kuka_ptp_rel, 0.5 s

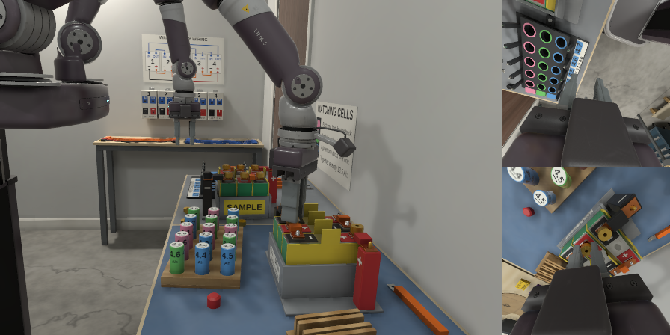R joints 12 54 24 62 0 40 -156, 541 -291 132, 0 1 -100, 60 80 0, 19. L joints 16 15 43 110 0 12 -100, 336 269 179, 0 0 -100, -99 -12 0, 34. Torso joints 829. Base. Camera 364 -890 349, 16 96 -21, 99 -15 3

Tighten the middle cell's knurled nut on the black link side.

R: PTP_REL {A1 0.01, A2 -0.25, A3 0.21, A4 0.28, A5 -0.16, A6 -0.39, A7 41.72}
R: GRIP(0.0)
